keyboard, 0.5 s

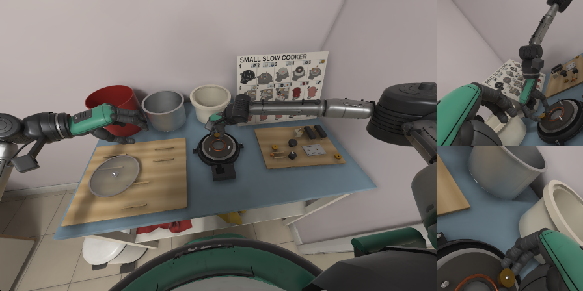R -1 462 422, 1 100 0, -58 1 81, 24, tips 13 28 123, 24 68 125, 5 67 125, -10 43 56, -22 42 50. L -236 315 290, 51 81 28, -72 58 -38, 46, tips 15 -16 125, 24 -77 125, 6 -77 125, -10 -40 66, -21 -39 60. Base. Head -9 48. Camera 512, 1 79 62, 100 -1 0

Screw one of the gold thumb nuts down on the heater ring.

R> d1 r1 w1 q38 x1 middle 1 -1 0
